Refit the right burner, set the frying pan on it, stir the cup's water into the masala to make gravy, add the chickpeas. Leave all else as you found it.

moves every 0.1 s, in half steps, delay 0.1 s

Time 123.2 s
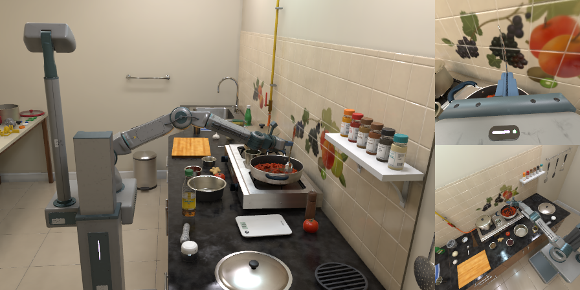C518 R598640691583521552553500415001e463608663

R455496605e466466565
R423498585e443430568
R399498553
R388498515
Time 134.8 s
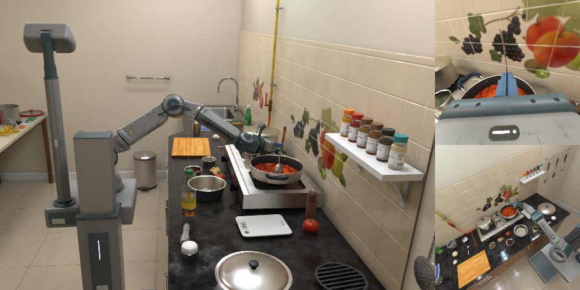C518 R580640681583520551552500415001e452590665

R434500593
R472502611
R505500614
R546500602
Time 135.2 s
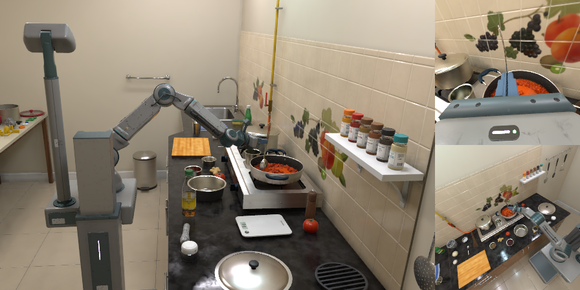C518 R566640697583520551553500415001e442582674

R576500582
R603500546
R612502512
R608500464
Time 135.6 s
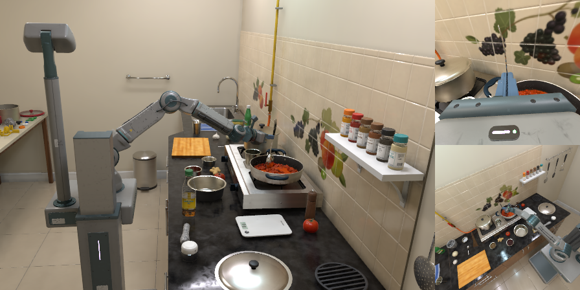C518 R579640715583521552553500415001e450593679

R593498431
R564498401
R531498387
R490498386e498470458
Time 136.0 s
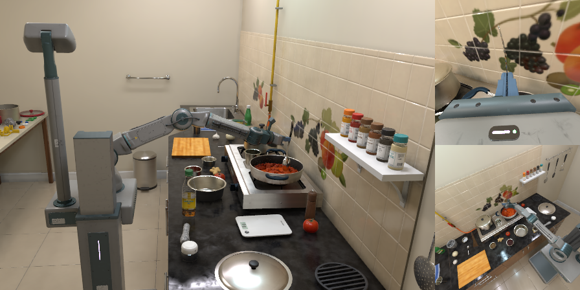C518 R598640704583521552553500415001e463610668

R454498395e475432473
R419496423e453406488
R398498452e441400499
R387498496e431406515
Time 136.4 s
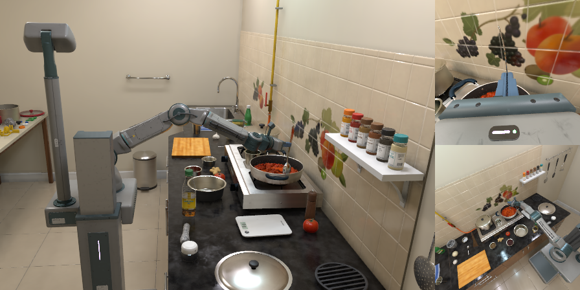C518 R591640683583521551553500415001e459599661

R390500530e431420527
R407500569
R434500593
R471502612
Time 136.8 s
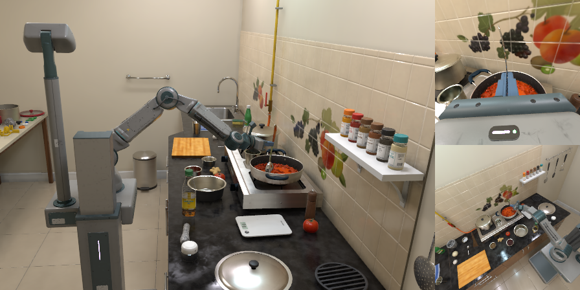C518 R570639686583520551552500415001e446583666

R508502615
R546502602
R577500579
R600500545
